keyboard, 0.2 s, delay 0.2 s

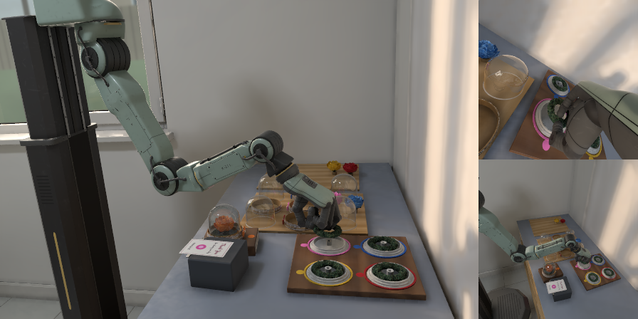R 169 492 1013, -1 100 1, 92 1 -39, 2, tips 22 40 129, 24 69 131, 8 54 78, -13 50 69. Base. Camera 550, -2 27 96, 100 8 0

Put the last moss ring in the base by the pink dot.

> f1 x2
